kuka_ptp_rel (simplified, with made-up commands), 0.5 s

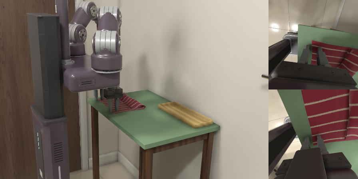R joints -58 51 33 95 2 0 -30, 233 87 13, 1 1 -100, 100 -7 0, 28. L joints 31 43 49 107 0 -20 -125, 242 298 13, 1 1 -100, 100 -7 1, 28. Torso joints 803. Base. Camera -473 -1275 597, 50 81 -29, 85 -52 2

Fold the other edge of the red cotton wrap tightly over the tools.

R: PTP_REL {A1 1.80, A2 -0.38, A3 -0.33, A4 -0.30, A5 -2.52, A6 0.81, A7 0.73}
R: GRIP(0.4)
L: PTP_REL {A1 -1.41, A2 -0.31, A3 -0.97, A4 -0.50, A5 -0.66, A6 1.55, A7 2.04}
L: GRIP(0.0)
